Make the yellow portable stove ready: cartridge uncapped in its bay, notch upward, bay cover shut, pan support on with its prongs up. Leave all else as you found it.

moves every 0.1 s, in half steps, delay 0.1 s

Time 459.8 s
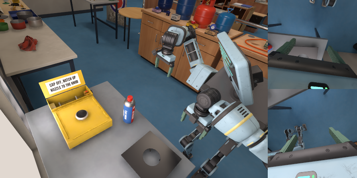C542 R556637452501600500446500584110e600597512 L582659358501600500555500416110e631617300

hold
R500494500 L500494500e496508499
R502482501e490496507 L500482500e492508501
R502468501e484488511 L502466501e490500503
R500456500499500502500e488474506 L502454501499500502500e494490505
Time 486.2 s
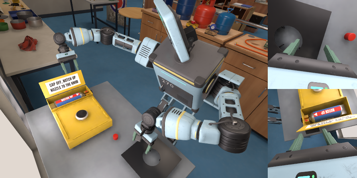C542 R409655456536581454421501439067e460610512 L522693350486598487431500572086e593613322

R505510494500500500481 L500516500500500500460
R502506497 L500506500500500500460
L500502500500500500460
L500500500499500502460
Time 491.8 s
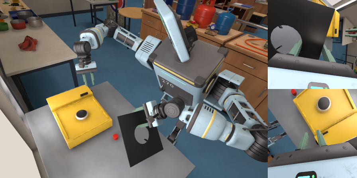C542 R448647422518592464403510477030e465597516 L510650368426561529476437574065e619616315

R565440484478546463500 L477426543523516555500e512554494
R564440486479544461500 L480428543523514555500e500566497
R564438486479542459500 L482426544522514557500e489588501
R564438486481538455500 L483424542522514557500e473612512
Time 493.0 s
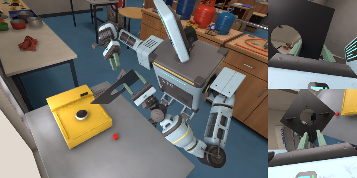C542 R487609414533542416457586526030e472608534 L501605392435442550576445534065e598669332

hold
hold
hold
R503502492
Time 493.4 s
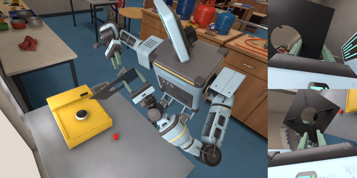C542 R487609414534541415458587525030e472609534 L500605392437440549577446533065e597669332

R511506483
R517512471500498497500
R522516459
R524520448498498499500
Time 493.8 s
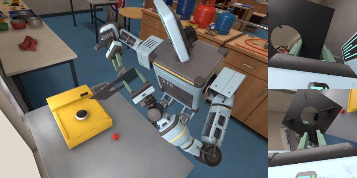C542 R491611407535540415459588525030e471603530 L500605392437440550577446533065e597669332

R526522447498498499500
R522520454498500499500
R518516463
R511510476
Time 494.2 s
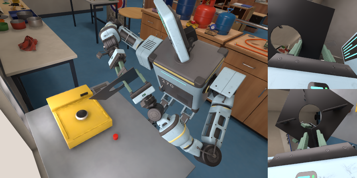C542 R495615398536539415460588524030e468595520 L500605392437440550577446533065e597669332

R505506486500500500470
R502502494
hold
R501500498
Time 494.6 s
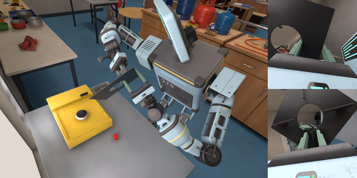C542 R496616395536539415460588524030e468593518 L500605392437440550577446533065e597669332

hold
hold
hold
hold
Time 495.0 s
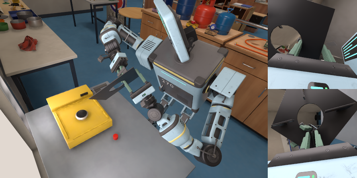C542 R496616395536539415460588524004e468593518 L501605392437440550577446533065e597669332

hold
L500502500500498503517
hold
hold
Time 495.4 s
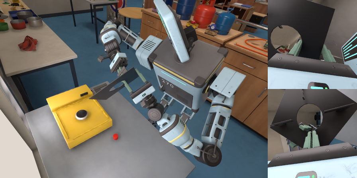C542 R497617395536540416460588524004e468593518 L501605392437440549577446534079e597670333

hold
hold
L505502496
L511508489
L525520474
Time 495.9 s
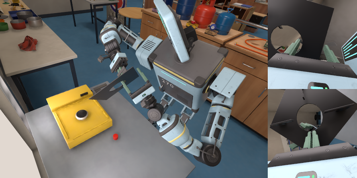C542 R496616395536540416460588524004e468593518 L501605391437440549577447534082e599670332

R499500502 L539530459500502500529e561494473
R489508501502498507500 L553540444
R476520502506498515500 L561548436
R453538502511494529500 L565552429
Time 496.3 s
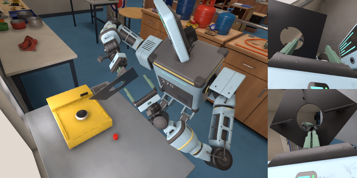C542 R494619395535543417455586526004e468593518 L512614380437440549577446533110e616667325

R431554505515490539500 L566552427
R414566507521486549500 L564550433
R403574509526484552500 L554544443
R400576509527482553500 L539530459
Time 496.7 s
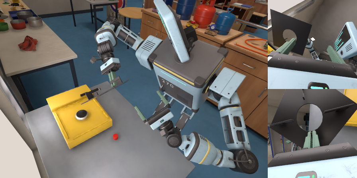C542 R479631396526563427430565531004e466592513 L525624367437440549577446533110e636661322

R399574511528478552500 L522518474
R397574512532476550500 L509508489
R400574512533474546500 L502502497
R409572511531474541500
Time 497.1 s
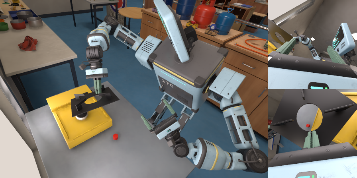C542 R457647399510584447408527527004e464589501 L529627362437440549578446533110e639660322

R419572511528476536500
R440564507521482526500
R464556505513490515500
R484540501
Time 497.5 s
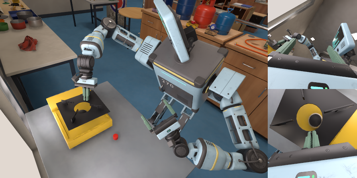C542 R440664400496594466401501513004e462590491 L529627362437440549578446533110e639660322

R497524500500498503500
hold
hold
R500498500
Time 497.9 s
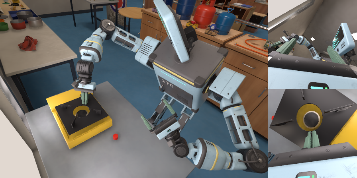C542 R440667401495594467401499512004e462591490 L529627362437440550578446533110e639660322

hold
hold
R500502500
R499508502
R498516503
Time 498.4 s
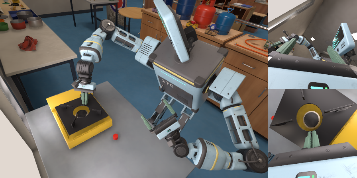C542 R440668401495594467401499513004e462592489 L529627362437440550578446533110e639660322

R499522504500500497500
R499528504
R499528502
R499524502
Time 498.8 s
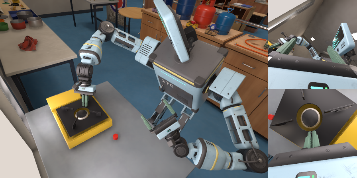C542 R439674401496594467401501513004e460594489 L529627362437440550578446533110e639660322

R502520501
R502516501
R500512500
R500508500
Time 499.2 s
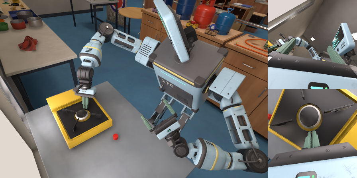C542 R439678401496594467401501513004e460596488 L529627362437440550578446533110e639660322

hold
hold
R500500500500500500500
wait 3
R500500500500500500516
hold
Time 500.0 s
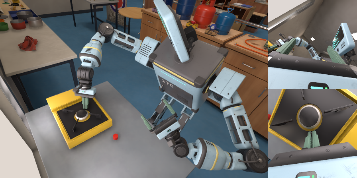C542 R439678401496594467401501513004e460596488 L529627362437440550578446533110e639660322

hold
hold
R500498500500500500540
R500492500500500500540
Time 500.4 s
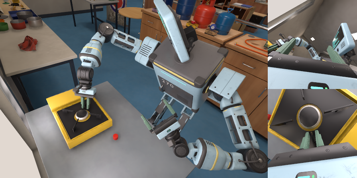C542 R439678401496594467401501513027e460596488 L529627362437440550578446533110e639660322

R500476503500500500540
R499454504500500500540
R499434512500500500540
R497424530500500500540
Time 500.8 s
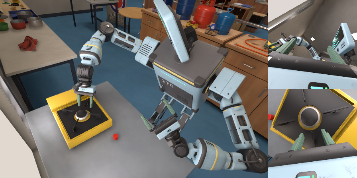C542 R439671402496594467401500513060e461593491 L529627362437440550578446533110e639660322

R496420552500500500540
R495420572500500500540
R495422582
R493430578
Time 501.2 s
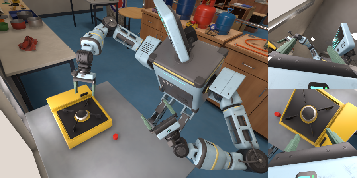C542 R438653415496594467401500513106e465591508 L529627362437440550578446533110e639660322

R495442566
R496462545
R498480526
R500492510
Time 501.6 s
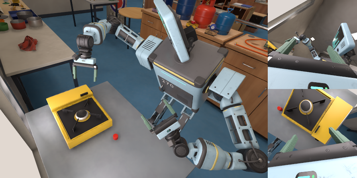C542 R437642427496594466401500513110e468592518 L529627362437440550578446533110e639660322

R499498502
hold
hold
hold
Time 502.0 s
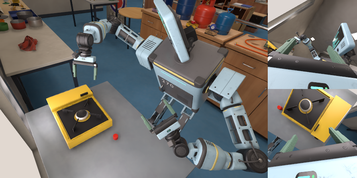C542 R437642428496594467401500513110e468592518 L529627362437440550578446533110e639660322

hold
hold
hold
hold
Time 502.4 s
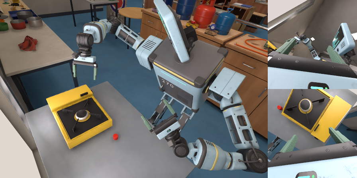C542 R437642428496594467401500513110e468592518 L529627362437440550578446533110e639660322

hold
hold
hold
hold
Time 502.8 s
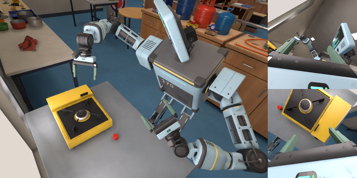C542 R437642428496594467401500513110e468592518 L529627362437440550578446533110e639660322

done
